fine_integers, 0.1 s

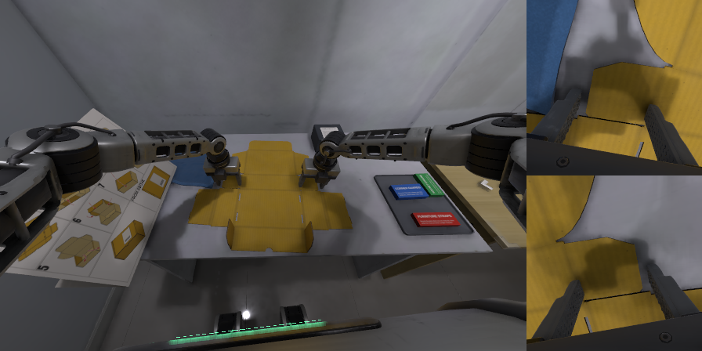R 491 -223 16, 9 6 -99, -12 -99 -7, 70. L 531 85 16, 7 -8 -99, -12 -99 7, 70. Base. Head -5 50. Camera 116 -7 544, 63 -6 -77, -9 -100 0
49127,-22298,1578,-30672,1973,-1342,7029,53064,8501,1574,30614,-1864,1142,7045,0,0,0,-919,8802

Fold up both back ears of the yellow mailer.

49277,-21713,1377,-30640,1956,-1406,7025,53104,7899,1373,30579,-1901,1202,7025,-3,1,-1,-909,8778
